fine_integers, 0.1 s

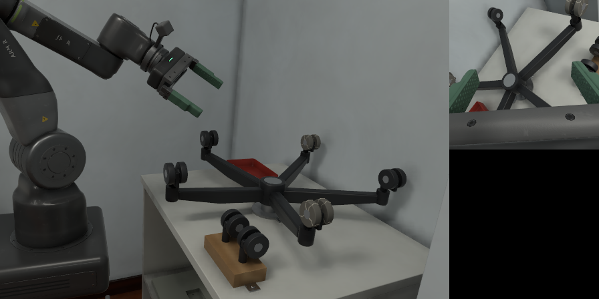R 387 -34 323, 78 -37 -51, -60 -69 -41, 110. Base. Camera 130 -817 451, 35 89 -29, 94 -35 7
38653,-3421,32269,-24168,12275,-15399,11000,0,0,0

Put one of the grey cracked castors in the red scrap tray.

39433,-5473,31469,-23507,14627,-14228,7600,15,17,6
